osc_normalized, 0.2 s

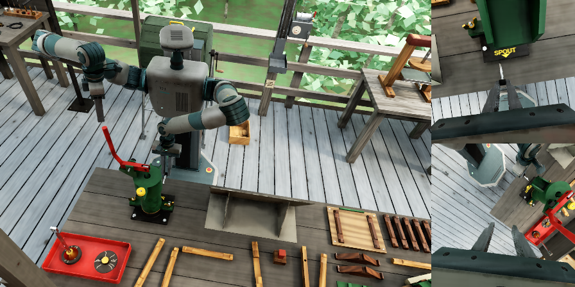R 498 -207 433, 4 -8 -100, 87 50 0, 50. L 462 36 76, 21 -1 -98, -2 -100 1, 18. Base. Camera 1307 310 1206, -69 -4 -72, -14 99 8

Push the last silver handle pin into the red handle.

[0.000, 0.000, 0.000, 0.000, 0.000, 0.000, 0.23, -0.103, -0.006, 0.267, 0.001, -0.041, 0.014, 1.00, 0.000, 0.000, 0.000]
